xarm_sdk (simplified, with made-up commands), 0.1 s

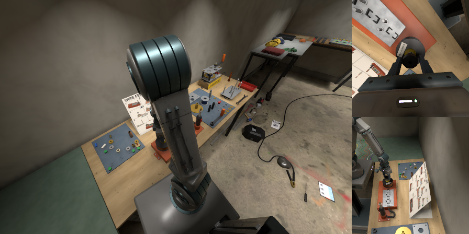R 374 -39 153, 0 0 -100, -85 52 0, 48. Base. Camera -9 108 765, 57 -36 -73, -54 -84 0
arm.set_servo_cartesian([373.8, -39.1, 153.2, 179.9, -0.2, -121.4])
arm.set_gripper_position(372)
base.move(0.0, 0.0, 0.0)

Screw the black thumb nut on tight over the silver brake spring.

arm.set_servo_cartesian([373.8, -39.2, 153.5, 179.9, -0.2, -93.4])
